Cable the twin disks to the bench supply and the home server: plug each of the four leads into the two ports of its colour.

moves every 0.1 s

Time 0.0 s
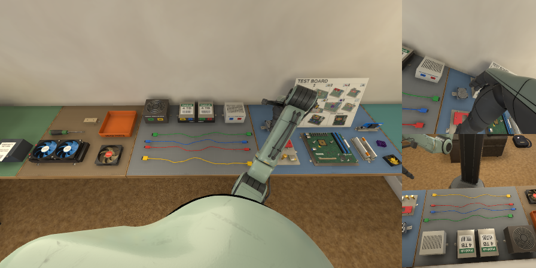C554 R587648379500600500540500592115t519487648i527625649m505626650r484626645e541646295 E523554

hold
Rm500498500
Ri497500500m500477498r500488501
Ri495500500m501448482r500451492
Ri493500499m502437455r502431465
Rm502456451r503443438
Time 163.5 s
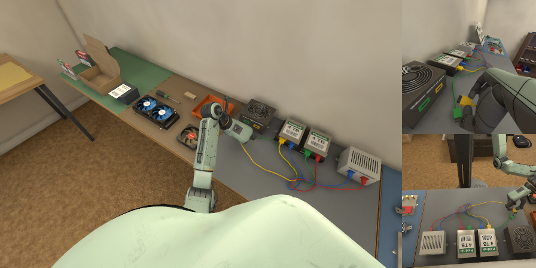C554 R554672372526590535581499442009t523536629i524573631m508555575r486552567e499656289 E458554

R492496495
R486497491
R481501488
R481503490
R486502492
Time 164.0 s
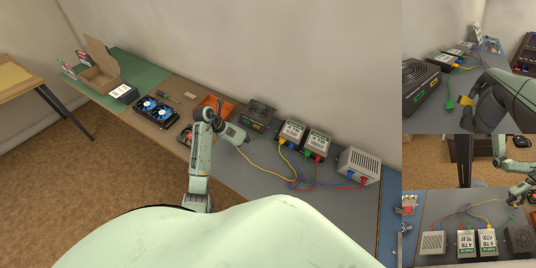C554 R546671367526590536581499442009t523536629i524573631m508555575r486552567e496659285 E458554

R493501496i502491496r501500501
R498501499
hold
hold
R508502503
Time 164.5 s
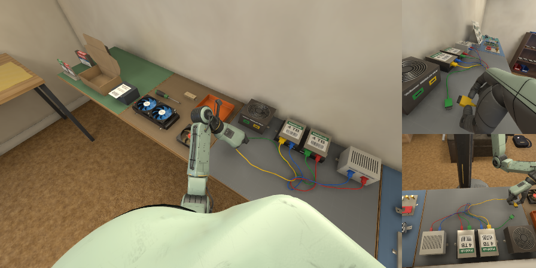C554 R545672367526590535581499442009t523536629i524573631m508555575r487552567e495659284 E458554

R517504507500501500500
R527507512500502500500
R535509515t501506497i501490495
R538509517500501500500
R537510518500502500500t501508496i502489494m500499501
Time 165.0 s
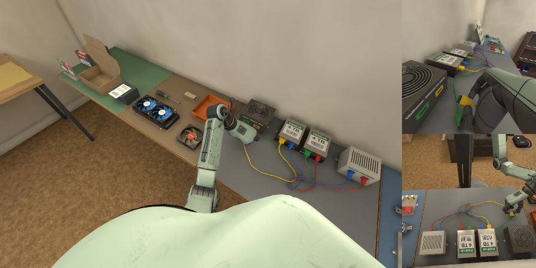C554 R562676374527590534580499440009t523536629i524573631m508555575r487552567e501655290 E458554

R529509518t501510496i502487494
R519508517t501511495i503486493
R512506515t501513494i503484492
R508505511t501515493i503483491
R504503506
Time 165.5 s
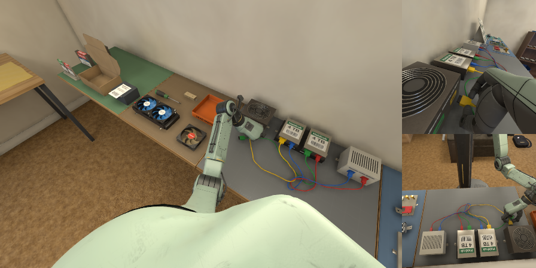C554 R571680382527590534579499439009t523536629i524573631m508554576r487552567e506650297 E458554

Rt501511495i503487493m500501499
Rt501506497i502491495r499500499
R499499500i502491496
hold
Rt500506497
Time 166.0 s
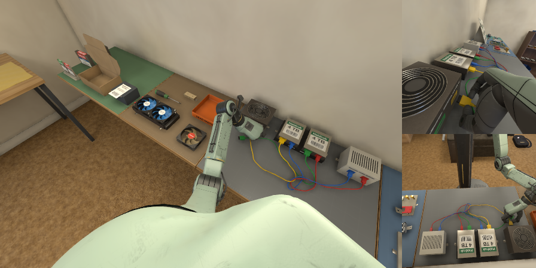C554 R571680382527590534579499439009t524536629i524573631m508555575r486552567e506650297 E458554

R500499501497500502500
R501497502492500506500
R502495503490500507500
R503495503492500506500
R503497503496500504500
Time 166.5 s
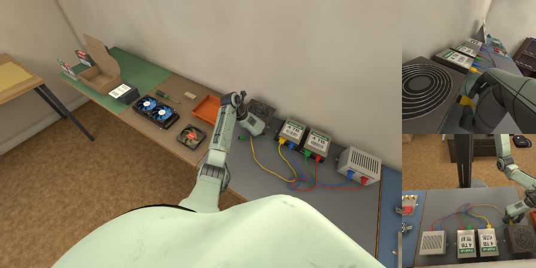C554 R571679383519596522579499439009t523536629i524573631m508555575r486552567e509644304 E458554

R502498503
R502499502
R501501502
R501501502
R501500502500501500500
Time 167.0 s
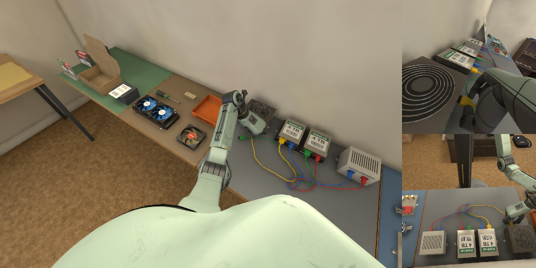C554 R572679384518596522579499439009t523536629i524573632m508555575r486552567e511643306 E458554

R501500502500502500500t501507497i501490495r501500501
R502500503500502500500t502509496i502488494m500499501
R502500503500502500500t502511495i502487493
Rt502512494i503485492
Rt502514494i503484491
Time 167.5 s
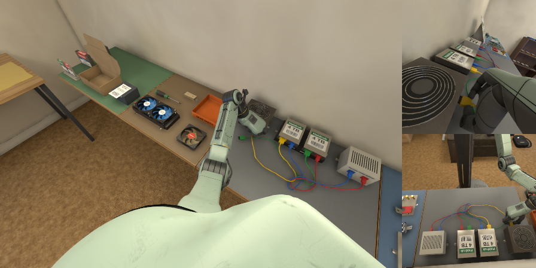C554 R573679385519596521577499436009t522536629i524573631m508554576r487552567e511641308 E458554

R501500502t503515493i504483490
hold
hold
hold
R501499503498500501500t504517492i500480489
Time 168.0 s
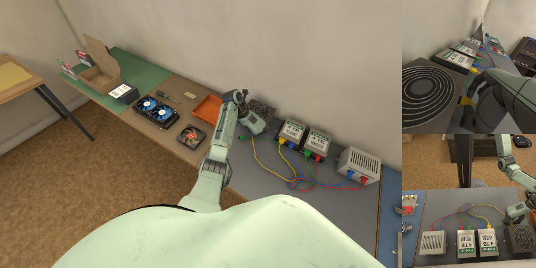C554 R573679384518596521577499436008t522536628i528573631m508554576r487552567e511641308 E458554

R501498503496500503500t504524487i501474483
R502499503t505525486i504473482
R502500502499501501500t505526485
R502500502
R502500503500501500500
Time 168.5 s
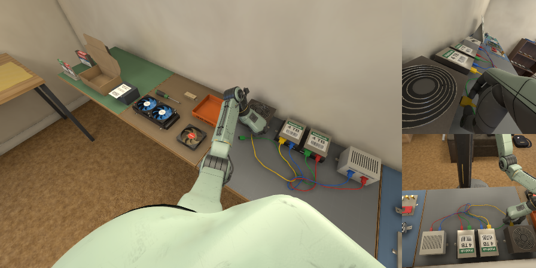C554 R573678385516597518577499436008t522536629i524573631m508554576r487552567e512638310 E458554

R503501503
R503500503
R504500504500501500500
hold
hold
